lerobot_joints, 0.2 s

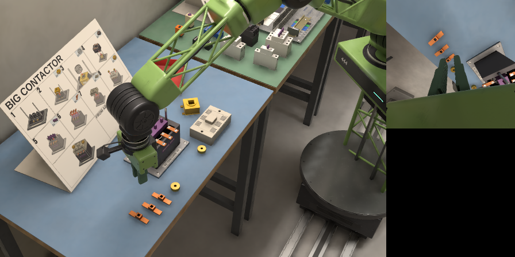R joints -17 54 66 0 61 2, 1027 286 98, 1 0 -100, 25 -97 0, 16. Torso joints 630. Base. Camera 1154 1017 1024, -24 -66 -71, -94 34 1
{"j1.pos": -16.5, "j2.pos": 53.5, "j3.pos": 65.6, "j4.pos": -0.2, "j5.pos": 60.6, "j6.pos": 2.1, "grip.pos": 16, "t1.pos": 629.5, "forward.pos": 0.0, "left.pos": 0.0, "turn_left.pos": 0.0}

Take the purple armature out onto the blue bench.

{"j1.pos": -14.8, "j2.pos": 50.2, "j3.pos": 70.0, "j4.pos": 0.1, "j5.pos": 59.9, "j6.pos": 19.7, "grip.pos": 16, "t1.pos": 629.4, "forward.pos": 0.0, "left.pos": -0.1, "turn_left.pos": 0.0}
